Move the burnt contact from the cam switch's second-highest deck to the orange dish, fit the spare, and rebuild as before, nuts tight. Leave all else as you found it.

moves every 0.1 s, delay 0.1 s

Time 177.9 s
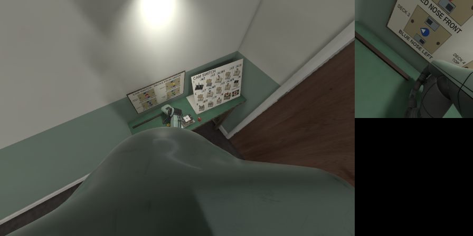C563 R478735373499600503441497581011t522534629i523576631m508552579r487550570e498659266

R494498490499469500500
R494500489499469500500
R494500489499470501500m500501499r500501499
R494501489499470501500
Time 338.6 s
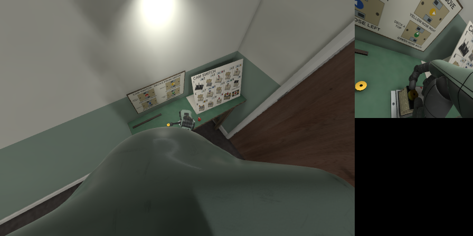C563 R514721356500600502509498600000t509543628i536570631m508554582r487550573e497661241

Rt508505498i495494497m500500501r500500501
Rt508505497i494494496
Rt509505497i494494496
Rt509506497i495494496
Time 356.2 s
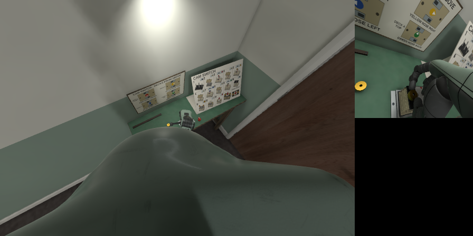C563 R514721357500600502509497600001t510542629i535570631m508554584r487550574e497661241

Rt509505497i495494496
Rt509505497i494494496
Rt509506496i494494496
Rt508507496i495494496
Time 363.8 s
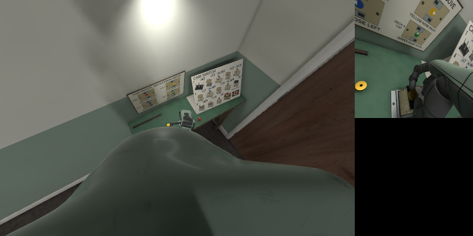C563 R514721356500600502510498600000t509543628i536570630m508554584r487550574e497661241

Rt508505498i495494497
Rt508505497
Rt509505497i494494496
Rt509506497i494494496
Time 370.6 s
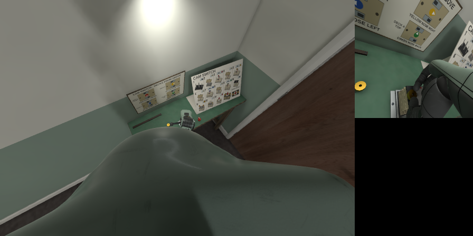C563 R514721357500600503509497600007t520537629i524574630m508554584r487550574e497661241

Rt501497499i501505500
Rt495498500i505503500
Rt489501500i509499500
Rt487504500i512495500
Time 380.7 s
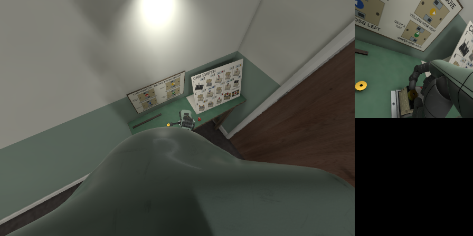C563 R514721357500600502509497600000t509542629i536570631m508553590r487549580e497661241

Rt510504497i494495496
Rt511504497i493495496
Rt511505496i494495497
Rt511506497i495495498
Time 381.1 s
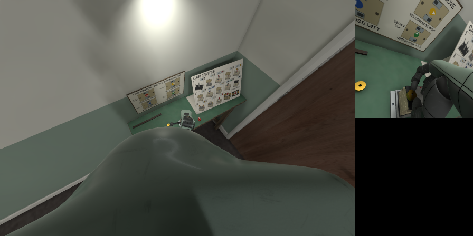C563 R514721357500600503509497600004t513540629i530572630m508553590r487549580e497661241

Rt511507496
Rt509507497
Rt504497500i498506501
Rt504495500i499509501
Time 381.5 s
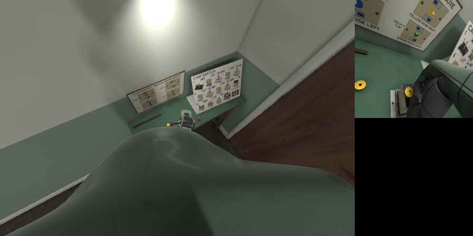C563 R514721357500600503509497600003t521540628i525570629m508553590r487549580e497661241

Rt502494500
Rt496497501i504504501
Rt489500501i510499500
Rt485503501i513495500
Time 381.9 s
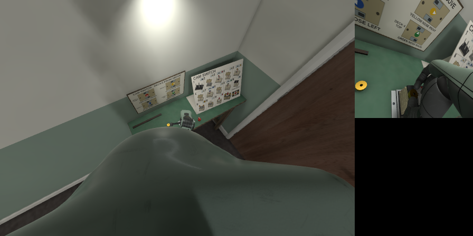C563 R514722356500600502509498600012t523535628i525579631m508553590r487549580e497661240

Rt489505500i510494500
Rt496506499i504494499
Rt503508498i498492498
Rt506509498i494491497
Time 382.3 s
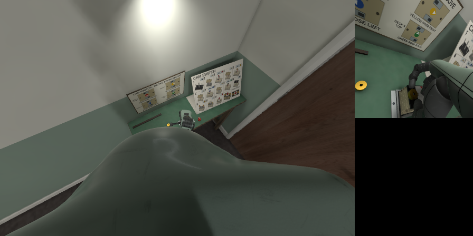C563 R514722356500600502509498600005t508539628i538573630m508553590r487549580e497661241

Rt507506499
Ri495494497
Rt508504498i495494497
Rt509504497i494494496
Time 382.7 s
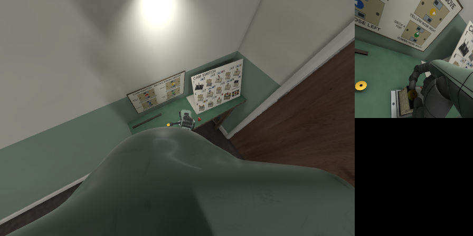C563 R514721357500600503509497600001t510542628i536571631m508553590r487549580e497661241

Rt510504497i493494496
Rt512505497i494495497
Rt512506496i495495497
Rt512506496i496495497
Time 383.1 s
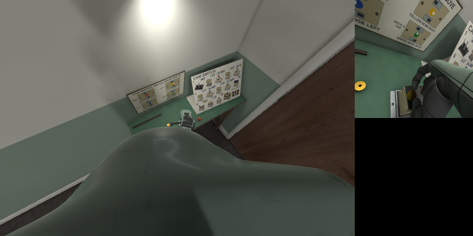C563 R514721357500600503509497600004t513539629i529572630m508553590r487549580e497661241

hold
Rt506506497i499496498
Rt503501499i499502500
Rt503496500i499507501
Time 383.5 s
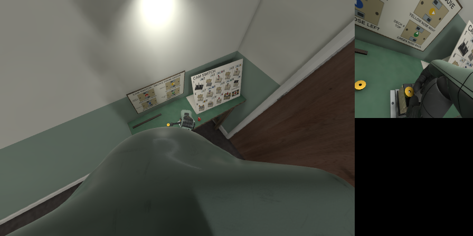C563 R514721357500600503509497600003t521540627i524570629m508553590r487549580e497661241

Rt503494501i498509502
Ri499507501
Rt500498501
Ri501500500
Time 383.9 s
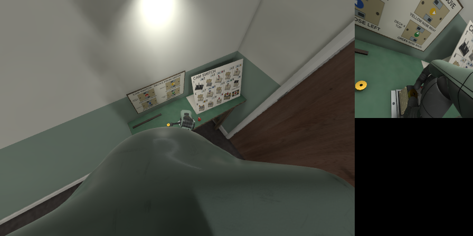C563 R514722356500600502509498600013t524535628i523579631m508553590r487549580e497661240

Ri501500500
Ri499500500
Rt499498500i499501500m500499500r500499500
hold
Rt499501500i500499500
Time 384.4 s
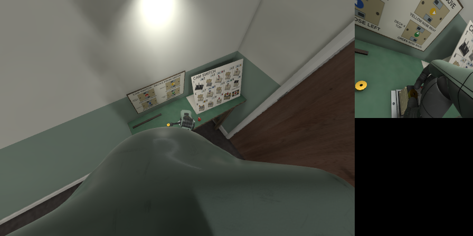C563 R514722356500600502510498600014t523533628i523580630m508553590r487549580e497661240

Rt500504500i501495500
hold
Rt500504500i501495500
Ri500498500
Rt500497500i500499500
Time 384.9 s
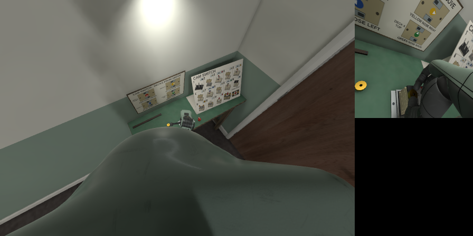C563 R514721356500600502510498600008t522537629i524575631m508553590r487549580e497661241

Rt500499499i500497498m500500499r500500499
Rt500501499m500500496r500500497
Ri500496498r500500496
Rm500500496
Rt500502499m500500496r500500497
Rm500500496r500501497
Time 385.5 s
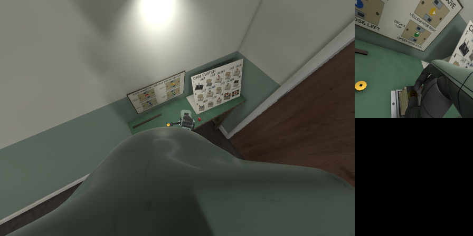C563 R514722356500600502510498600008t522536628i524574630m508553586r487549576e497661241

hold
Rr500501498
hold
Ri501496499
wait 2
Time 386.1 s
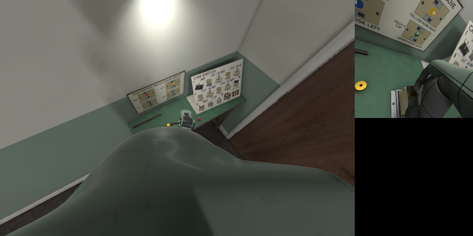C563 R514721356500600502510498600008t522537628i524574630m508553582r487550572e497661241

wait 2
Rt500503499i500494498m500500498r500500499
Rt501504499i501493498m500501497r500501498
Rt500505498r500501497
Ri501493497m500501497
Rr500501498
Rt501506498m500500498
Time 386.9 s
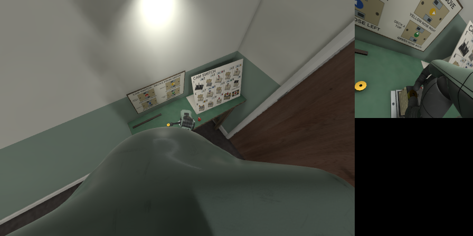C563 R514721357500600502510498600008t522537628i524574631m508554578r487551569e497661241

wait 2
Rt501504498i501497498m500500502r500500501
Rt500499500i500504500m500500503r500499502
Rt499497500i501505500m500500504r500499503
Rt495498500i505503500m500500503r500499503
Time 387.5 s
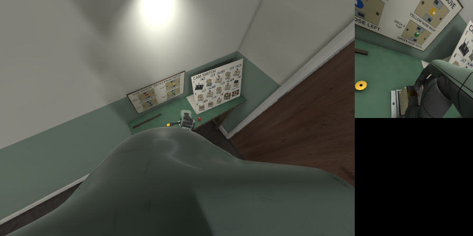C563 R514722356500600502509498600009t522537628i524576630m508554579r487551570e497661241

Rt489500500i510499500m500500503r500500503
Rt487503500i512495500
Rt490504500i509494500m500500502r500500502
Rt497506500i502494500
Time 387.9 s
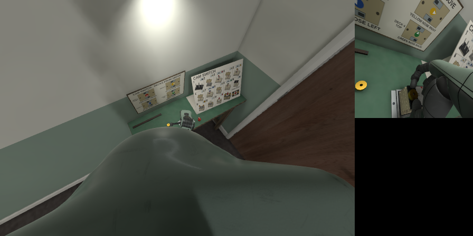C563 R514722356500600502510498600009t510537628i536575631m508554582r487551573e497661240

Rt504508499i497492498m500500501
Rt506510498i494491497m500500501r500500501
Rt506506499
Rt507505498m500500501
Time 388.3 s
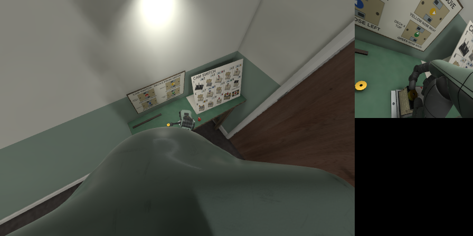C563 R514721356500600502510498600001t509542628i536570631m508554584r487551575e497661241

Rt508504497i495494496r500500501
Rt509504497i494494496
Rt510504497i494495496
Rt511505497i494495497
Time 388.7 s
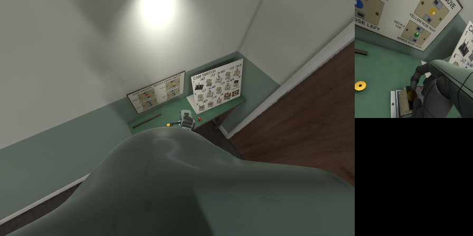C563 R514721357500600503509497600003t511540629i532571630m508554584r487551575e497661241

Rt511506496
Rt511506497i496495498m500500501
Rt510507496
Rt506498500i498503501
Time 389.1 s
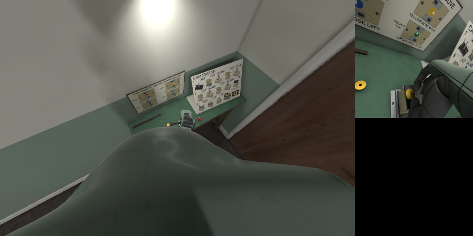C563 R514721357500600502509498600004t519539628i525571630m508554585r487551576e497661241

Rt503496500i499508501
Rt502495500i499509501
Rt498497500i503506501
Rt491500500i508500500
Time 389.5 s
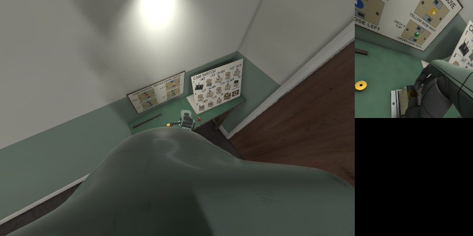C563 R514722356500600502509498600012t522535628i524578631m508554585r487551576e497661240

Rt487502501i512496500
Rt488504501i511494500
Rt494505500i505494500
Rt501507499i498493499
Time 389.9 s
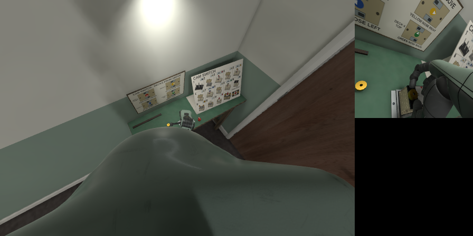C563 R514722356500600502509498600007t508537629i538574631m508554585r487551576e497661241

Rt506509498i494491497
Rt508507498i495492497
hold
Rt508505498i496494496
Rt509504497i495494496
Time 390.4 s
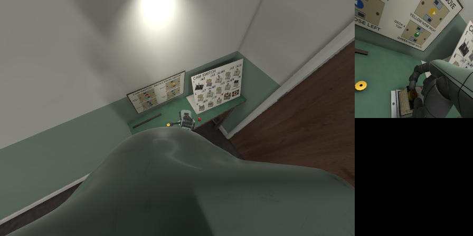C563 R514721357500600502509498600001t509542628i535570631m508554585r487551576e497661241

Rt510504497i494495496
Rt511504497i494495496
Rt511506496i494495497
Rt511506497i495495498
